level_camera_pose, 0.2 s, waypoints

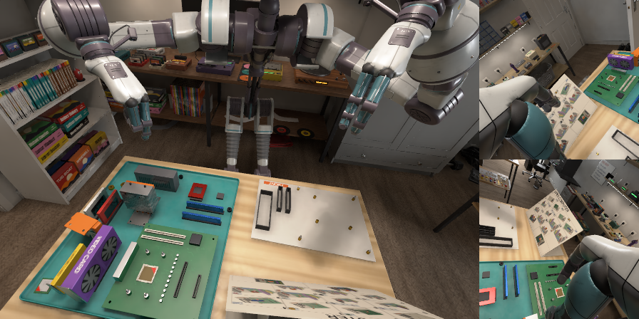R -236 343 480, -1 100 -1, 67 0 -74, 27, tips 22 23 153, 22 86 155, 8 54 93. L 274 233 438, -3 100 1, 52 1 86, 118, tips 21 12 152, 34 -126 155, 9 -128 154. Base. Camera 694, 4 67 74, 100 -7 0
R441586370499600499567500426027t500500500i500500500m500500500 L569558360497600501552501586118t500500500i500500500m500500500 B500500500

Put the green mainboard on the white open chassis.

R430589375500600500578500437018t500506499i500497500 L555558356495600501562502579119t500500501i500498499
